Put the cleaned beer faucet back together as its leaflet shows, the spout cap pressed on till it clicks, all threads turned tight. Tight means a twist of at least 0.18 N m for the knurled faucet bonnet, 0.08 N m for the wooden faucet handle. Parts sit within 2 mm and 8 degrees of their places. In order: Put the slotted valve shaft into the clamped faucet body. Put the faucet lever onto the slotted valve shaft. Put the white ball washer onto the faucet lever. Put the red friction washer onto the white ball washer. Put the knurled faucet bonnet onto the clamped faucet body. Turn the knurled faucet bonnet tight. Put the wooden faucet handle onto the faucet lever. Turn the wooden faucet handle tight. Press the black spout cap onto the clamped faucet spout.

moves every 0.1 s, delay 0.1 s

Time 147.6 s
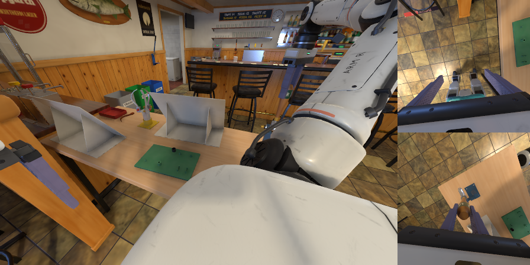C535 R593551388500600500406500466035e578492315 L435564265500600500541500591128e416506193 E434534

R501500500500515500500
hold
hold
R501500500500499500510
R501500500500500500509
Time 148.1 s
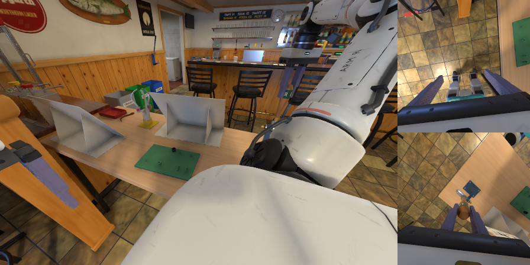C535 R593551388500600500402500479035e577492315 L435564265500600500541500591128e416506193 E434534

R501500500500500500500
hold
R499500500500491500500
R499500500500468500500
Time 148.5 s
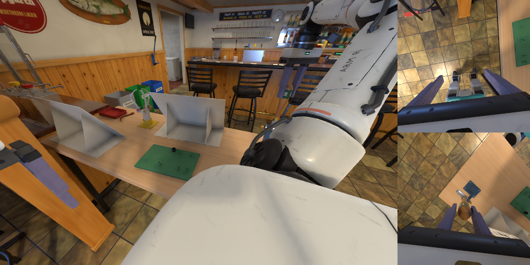C535 R593550388500600500403500477044e578492315 L435564265500600500541500591128e416506193 E434534

R500500500500450500500
R500500500500444500500
R500500500500443500500
R500500500499443500500e506509502
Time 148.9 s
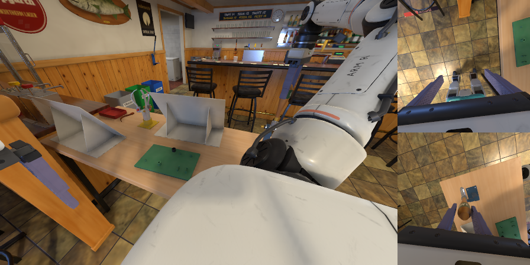C535 R593550388500600501444501417044e583497315 L435564265500600500541500591128e416506193 E434534

R500501500499443500500
R500501500500443500500
R500500500500443500500
R500500500500443500500e504507502
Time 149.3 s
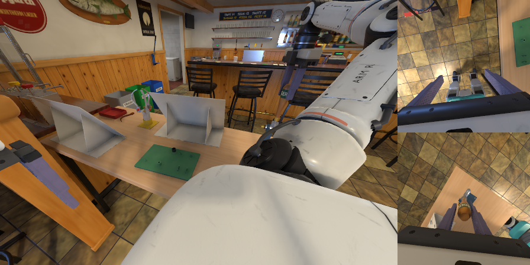C535 R593551388500600501528501404044e586501316 L435564265500600500541500591128e416506193 E434534

R500500500500444500500
R500500500500444500500
R500500500500443500500
R500500500500443500500e502506502
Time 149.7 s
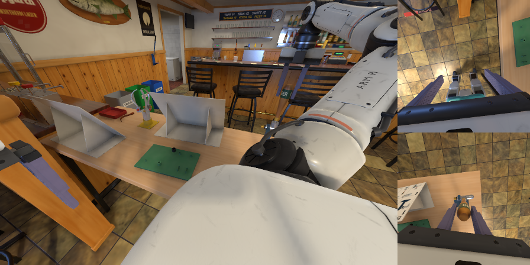C535 R593550389500600501592500460044e588505316 L435564265500600500541500591128e416506193 E434534

R500500499500443500500
R500500500500443500500
R500500500500443499500
R500500500500443499500e502504502
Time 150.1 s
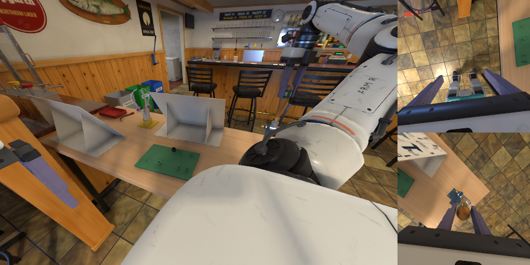C535 R593550388500600501589500545044e589508317 L435564265500600500541500591128e416506193 E434534

R500500500500443500500
R500500500500443500500
R500500500500443500500
R500500500500443500500e499497500
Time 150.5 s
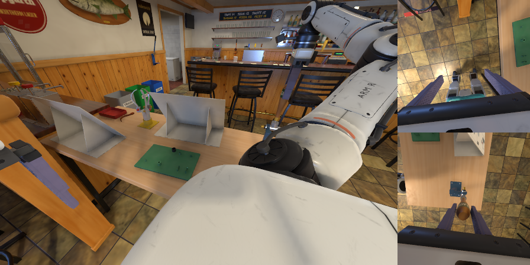C535 R593550388500600501522499597044e590511319 L435564265500600500541500591128e416506193 E434534

R500500500500443500500e498493498
R500500500500443500500
R500500500500443500500
R500501501500443500500
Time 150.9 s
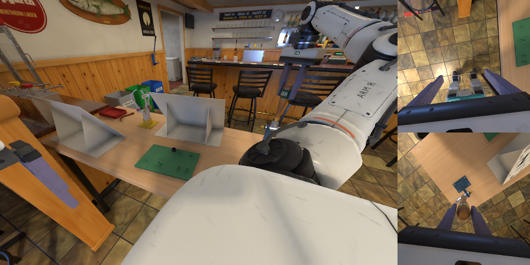C535 R593550388500600500439500579044e590511319 L435564265500600500541500591128e416506193 E434534

R500500500500452500500e500501501
R500500500500475500500
hold
R500500500
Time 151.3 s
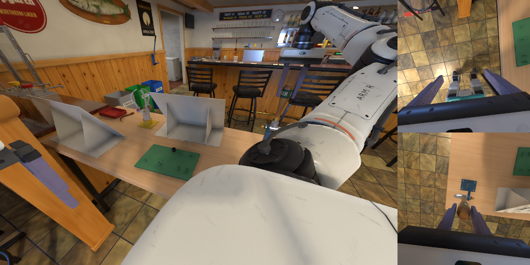C535 R593550388500600500407500536044e590511319 L435564265500600500541500591128e416506193 E434534

hold
R500500500500500500493
hold
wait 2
R500500500500500500493
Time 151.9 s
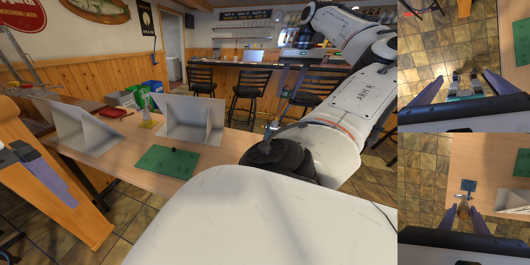C535 R593550388500600500407500536037e590511319 L435564265500600500541500591128e416506193 E434534

hold
hold
hold
R500500500500509500493
R500500500500532500504
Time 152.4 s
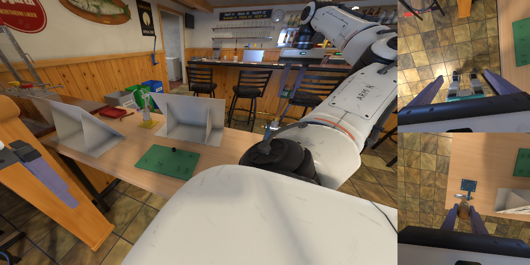C535 R593550388500600500407500537035e590511319 L435564265500600500541500591128e416506193 E434534

R500500500500551500500
R500500500500557500500
R499500500500557500500e498492496
R499500500500557500500
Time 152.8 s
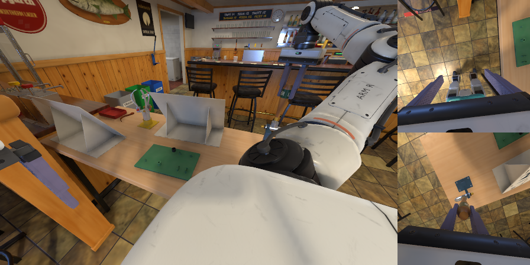C535 R593551388500600500458500591035e589509318 L435564265500600500541500591128e416506193 E434534

R499500501500558500500
R499500501500558499500
R499500501500558499500e497492498
R499500502500558500500
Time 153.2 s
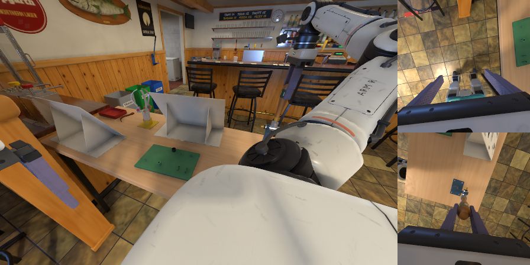C535 R593551388500600500544500590035e589507317 L435564265500600500541500591128e416506193 E434534

R499500502500558499500
R500500502500557499500e494490499
R500500503500557500500
R500500503500558499500
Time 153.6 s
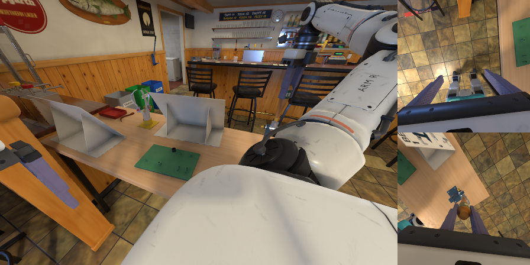C535 R593551388500600500597500523035e587503316 L435564265500600500541500591128e416506193 E434534

R500500503500558500500e493489499
R501500503500558500500
R501500503500558500500
R501500503500558500500
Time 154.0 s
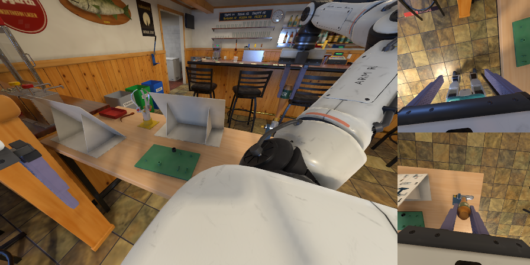C535 R593551388500600500579500438035e585499315 L435564265500600500541500591128e416506193 E434534

R502500502500558500500e490489501
R502500502500558500500
R502500502500558500500
R502500502500558500500
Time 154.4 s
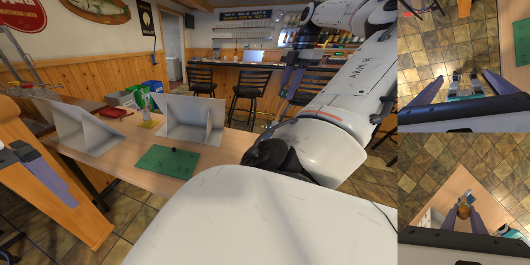C535 R592551388500600500502500400035e581495315 L435564265500600500541500591128e416506193 E434534

R502500501500558500500e495495501
R502500501500558500500e500500501
R502500500500558500500
R502500500500558500500
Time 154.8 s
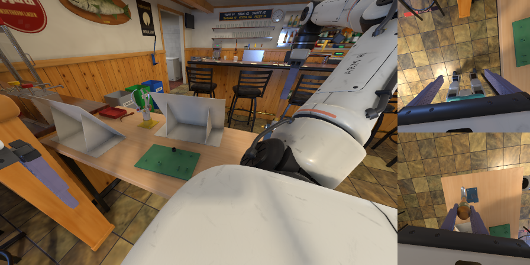C535 R592551388500600500423500436035e579493315 L435564265500600500541500591128e416506193 E434534

R501500500500549500500
R501499500500526500500
hold
hold
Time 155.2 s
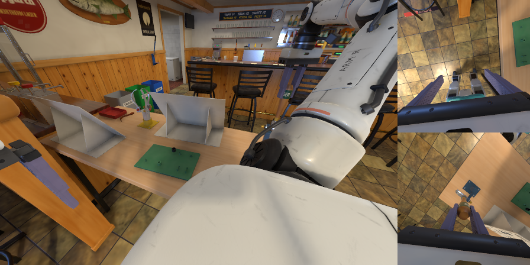C535 R593551389500600500401500487035e577491315 L435564265500600500541500591128e416506193 E434534

R501499500500500500510
R501499500500500500509
hold
R500500499
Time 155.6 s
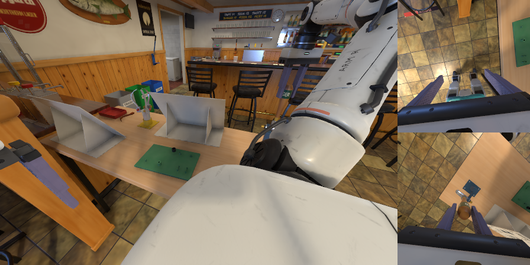C535 R593551389500600501401500487045e577491315 L435564265500600500541500591128e416506193 E434534

R499501500500498500500
R499501500500480500500
R500500500500457500500
R500500500500445500500
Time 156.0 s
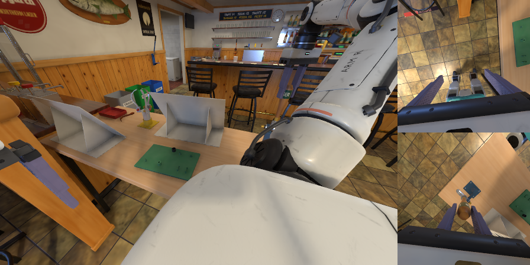C535 R593551388500600501410500456044e579493315 L435564265500600500541500591128e416506193 E434534

R500500500500442500500
R500500500500442500500e508509501
R500500500499443500500
R500500500499443500500
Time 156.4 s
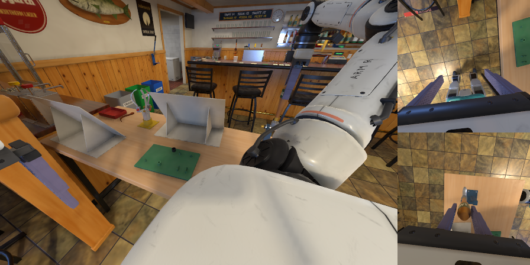C535 R593551388500600500478500402044e583498315 L435564265500600500541500591128e416506193 E434534

R500501500500442500500
R500501500500442500500e506508500
R500500500500442500500
R500500500500443500500
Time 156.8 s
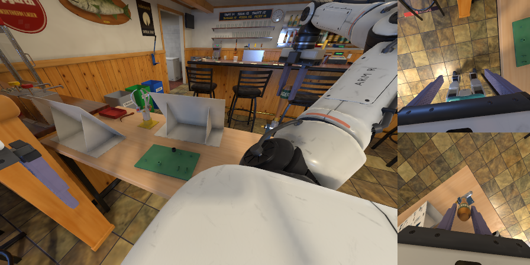C535 R593551388500600500562500422044e586502316 L435564265500600500541500591128e416506193 E434534

R500500500500443500500e503507502
R500500500500442500500
R500500500500442500500
R500500500500443500500
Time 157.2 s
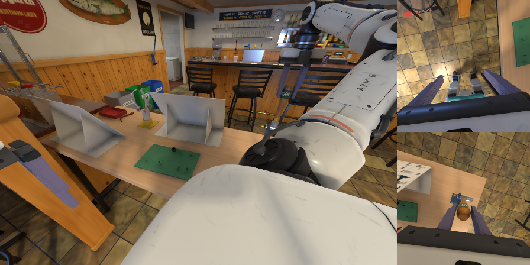C535 R593551389500600501600500499044e588506317 L435564265500600500541500591128e416506193 E434534

R500500500500443500500e502505502
R500500500500442500500
R500500500500442499500
R500500500500442500500
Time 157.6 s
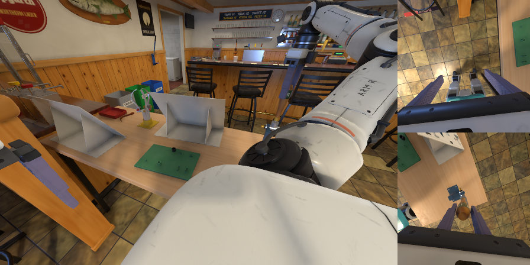C535 R593551389500600501564500577044e589509318 L435564265500600500541500591128e416506193 E434534

R500500500500442500500e502505502
R500500500500443500500
R499500500500443500500e499496499
R500500500500442500500
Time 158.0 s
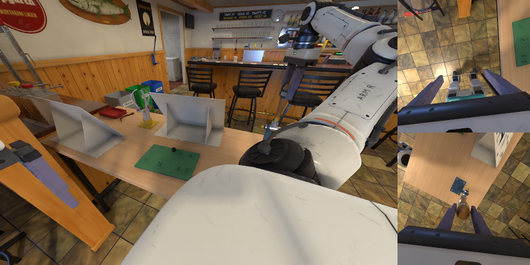C535 R593551388500600500481500598044e590510318 L435564265500600500541500591128e416506193 E434534

R501500500500442500500e500501500
R500501500500442500500
R500500500500444500500
R499500500500463500500
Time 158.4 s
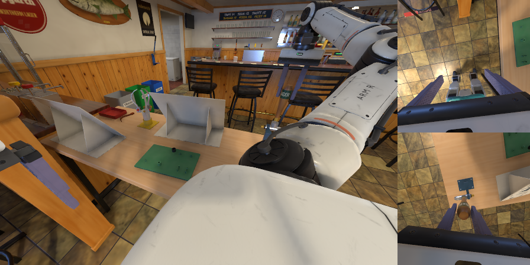C535 R593551388500600500412500548044e590512319 L435564265500600500541500591128e416506193 E434534

R500500500500486500500
hold
hold
R500500500500500500493
hold
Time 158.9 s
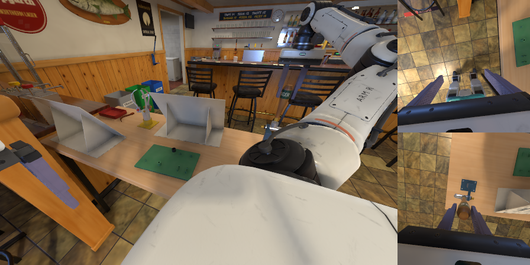C535 R593551388500600500407500536044e590513319 L435564265500600500541500591128e416506193 E434534

hold
R500500500500501500493
hold
hold
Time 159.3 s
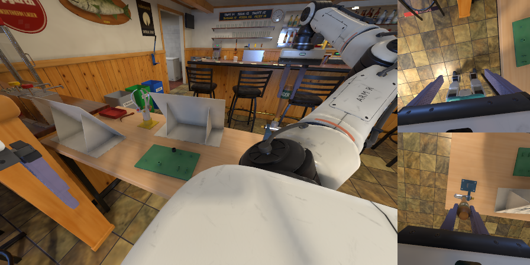C535 R593551388500600500407500537035e590513319 L435564265500600500541500591128e416506193 E434534

R500500500500501500500
R500500500500520500493e499496498
R500500500500543500504
R500500500500555500500
R500500501500557500500e498494497
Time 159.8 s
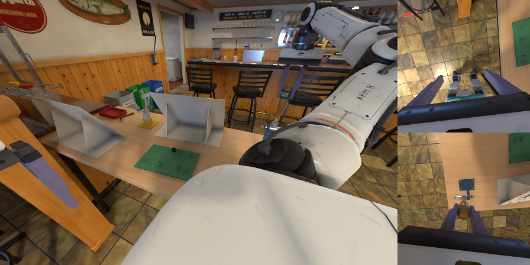C535 R593551388500600500431500573035e590511319 L435564265500600500541500591128e416506193 E434534

R500500501500558500500
R499500501500558499500
R500500501500558499500e497493497
R500500501500557499500
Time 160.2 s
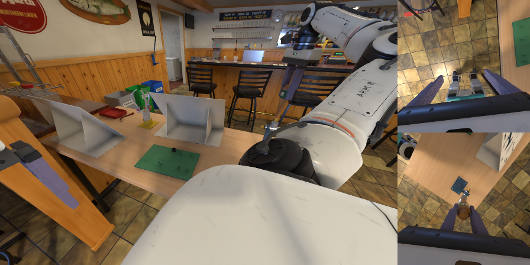C535 R593551388499600500513500599035e589508317 L435564265500600500541500591128e416506193 E434534

R500500501500557499500
R500500502500558499500e496491498
R500500502500558499500
R500500502500558499500
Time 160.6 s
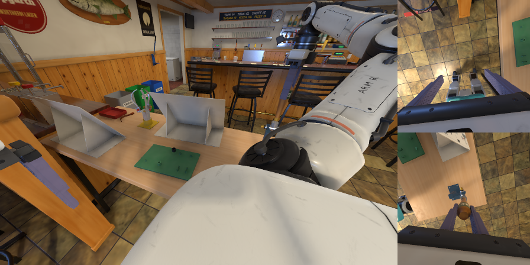C535 R593551388500600500585500552035e588505316 L435564265500600500541500591128e416506193 E434534

R500500502500558499500e493490500
R500500502500558500500
R501500502500558500500e492489500
R501500502499558500500
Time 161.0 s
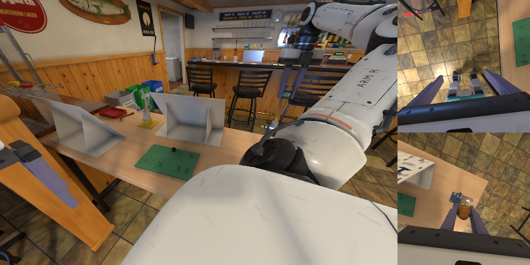C535 R593551388500600501594500466035e586500315 L435564265500600500541500591128e416506193 E434534

R501500502500558500500
R501500502500557500500
R501500502500557500500e490488502
R502500502500558500500
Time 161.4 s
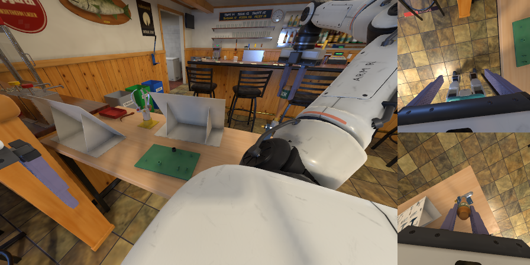C535 R592551388500600500534500406035e582496315 L435564265500600500541500591128e416506193 E434534

R502500502500558500500
R502500501500558500500e495495501
R502500501500558500500e499499501
R502500501500558500500e500500501
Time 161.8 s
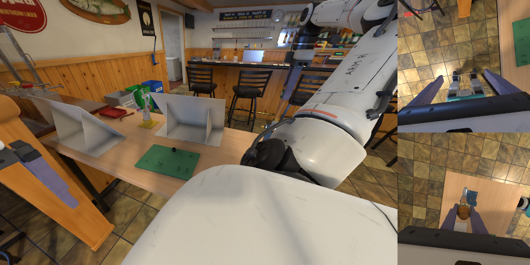C535 R593551388500600500448500415035e580494315 L435564265500600500541500591128e416506193 E434534

R501500501500558500500
R501500500500556500500
R501500500500538500500
R501500500500515500500
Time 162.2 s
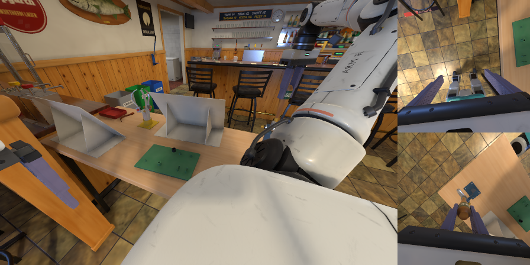C535 R593551388500600500402500482035e578492315 L435564265500600500541500591128e416506193 E434534

hold
hold
R501500500500499500510
R501500500500500500509
R501500500500500500500
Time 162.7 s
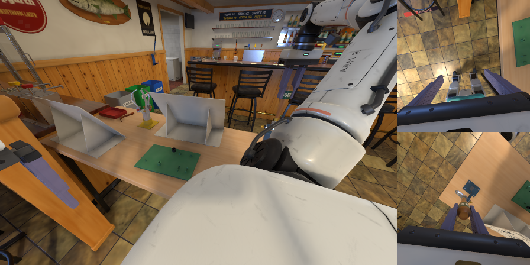C535 R593551388500600500401500488035e578492315 L435564265500600500541500591128e416506193 E434534

hold
R499500500500490500500
R499500500500468500500
R499500500500450500500e508508500
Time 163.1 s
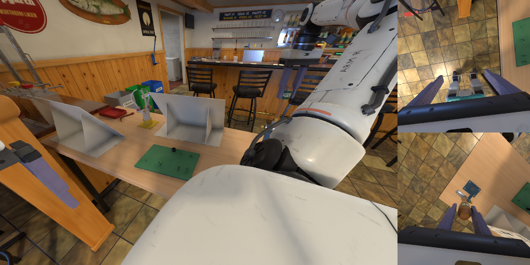C535 R593551388500600500403500475044e579493315 L435564265500600500541500591128e416506193 E434534

R500500500500443500500
R500500500500442500500
R500500500500442500500e508509501
R500500500499442500500
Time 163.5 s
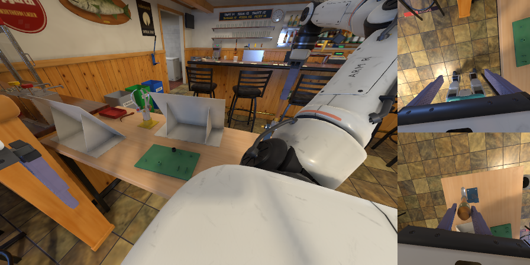C535 R593551388500600501457501410044e583497315 L435564265500600500541500591128e416506193 E434534

R500500500499442500500
R500501500500443500500
R500501500500443500500e506508501
R500500500500442500500
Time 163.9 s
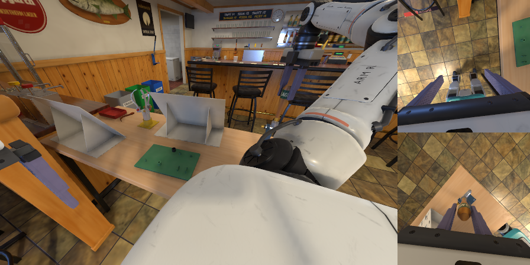C535 R593551388500600501542500409044e586502315 L435564265500600500541500591128e416506193 E434534

R500500500500442500500
R500500500500442500500e504507503
R500500500499442500500
R499500500499442500500
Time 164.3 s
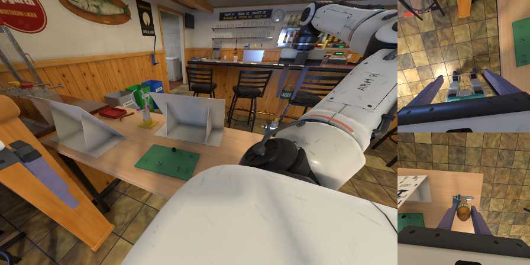C535 R593551388500600501597500477044e588506316 L435564265500600500541500591128e416506193 E434534

R500500500500442500500e502506502
R500500500500442500500
R500500500500443500500
R500500500500443500500
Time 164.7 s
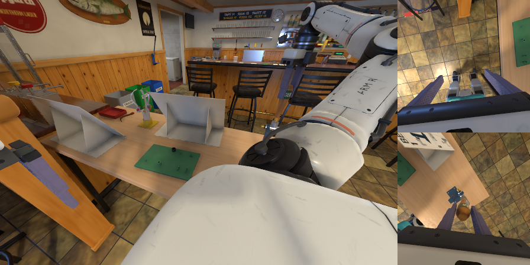C535 R593551388500600500579500561044e589509318 L435564265500600500541500591128e416506193 E434534

R501500500500442500500e502504501
R500500500500442500500
R500500500500442500500
R500500500500442500500e499497498
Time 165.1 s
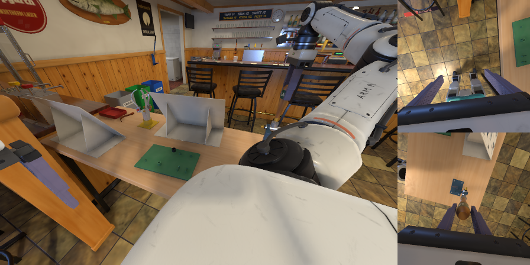C535 R593551388500600500503500600044e590512319 L435564265500600500541500591128e416506193 E434534

R500500500500442500500
R500500500500442500500e500501500
R500500501500442501500
R500500500500452500500
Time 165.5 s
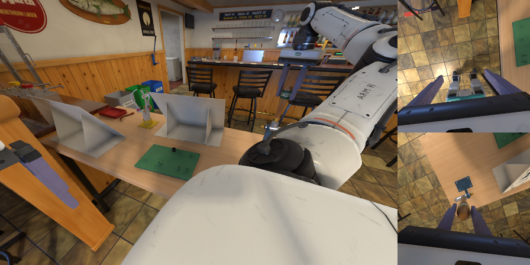C535 R593551388500600500424500564044e590511319 L435564265500600500541500591128e416506193 E434534

R500501500500474500500
R500500500
hold
hold
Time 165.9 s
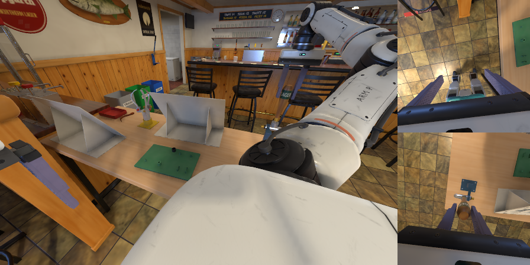C535 R593551388500600500406500535044e590512319 L435564265500600500541500591128e416506193 E434534

R500500500500500500493
hold
hold
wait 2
R500500500500501500493
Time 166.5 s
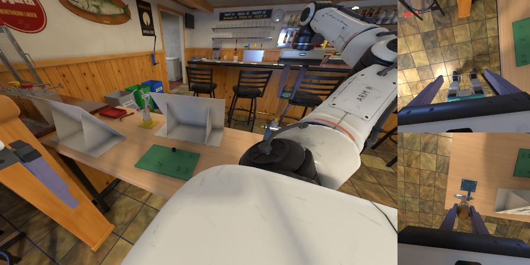C535 R593551388500600500406500535037e590512319 L435564265500600500541500591128e416506193 E434534

hold
hold
R500500500500508500500
R500500500500530500493
